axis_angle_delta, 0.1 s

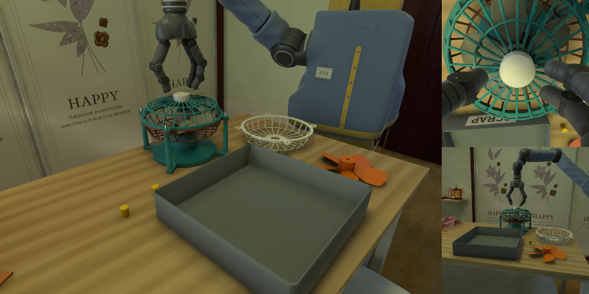R 719 -298 218, 0 -1 -100, -95 30 0, 59, tips 0 -41 177, 15 40 178, -15 40 178. Base. Camera 1295 236 384, -75 -51 -43, -56 83 -1

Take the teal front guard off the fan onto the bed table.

position: 0.0 -0.1 -2.1; rotation: 0.03 -0.65 -0.76 0.7; gripper: 5.9; thumb: 0.0 0.0 0.0; index: 0.0 0.0 0.0; middle: 0.0 0.0 0.0
base: 0.0 0.0 0.0
